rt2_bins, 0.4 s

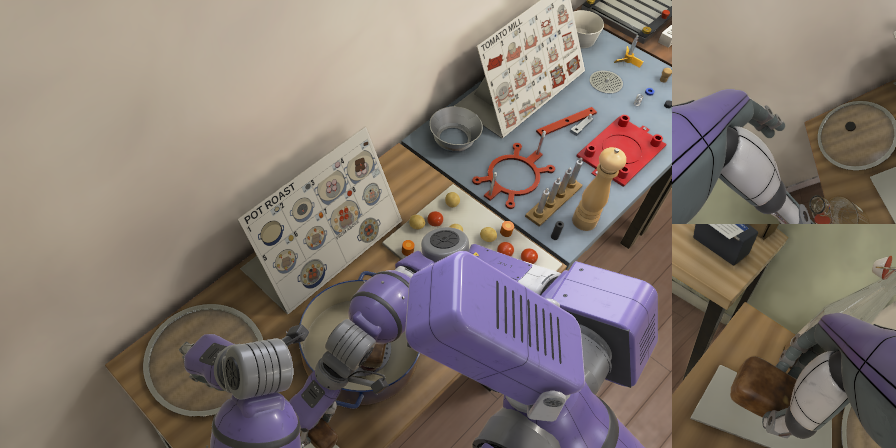R 418 172 849, 0 0 -100, 23 97 0, 40, tips 15 18 124, 23 73 125, 6 74 125, -10 42 56. L 499 275 1167, 0 0 -100, -100 0 0, 96, tips 15 12 123, 23 -106 124, 6 -106 125, -10 -40 67. Base. Camera 86 533 2196, 35 -47 -81, -81 -59 -1

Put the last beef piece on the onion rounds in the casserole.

0 146 82 145 128 128 72 187 128 128 128 128 128 128 128 128 128 128 128 128 128 128 128 128 128 128 0 128 128 128 128 128 128 128 128 128 128 128 128 128 128 128
